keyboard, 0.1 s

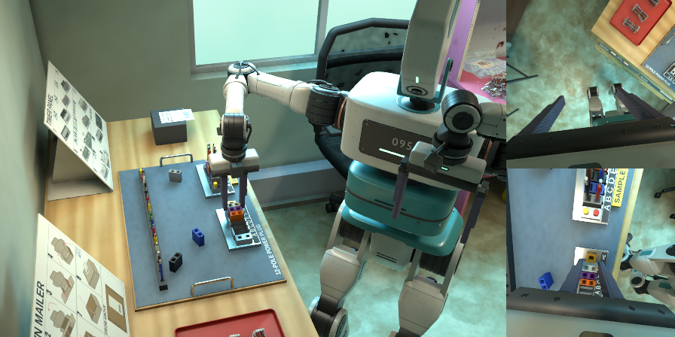R -36 973 1192, -1 100 0, 96 1 26, 37. L 371 721 830, 0 100 0, -86 0 51, 128. Base. Camera 1035, 1 58 81, 100 -2 0

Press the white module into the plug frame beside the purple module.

R> z15
